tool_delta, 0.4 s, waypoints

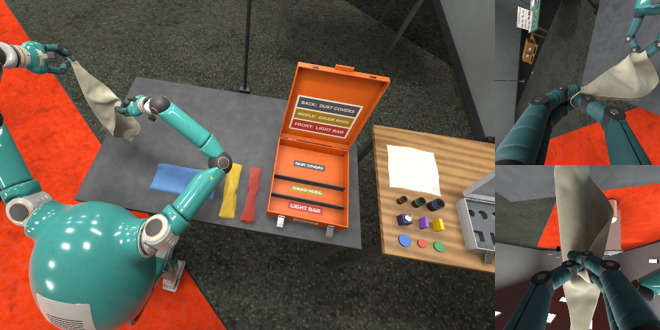R -466 820 682, -81 46 35, -35 10 -93, 0, tips 0 3 143, 12 -6 143, -12 6 148. L -574 625 708, 27 66 70, 4 72 -69, 0, tips 0 2 145, 12 -4 147, -12 -3 146. Base. Camera 1124, 4 89 46, 100 -5 0

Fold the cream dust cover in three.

R506500492500500500506t500479502i500522503m500514498 L500500500500500500501t500472480i500522487m500522488 B500500500
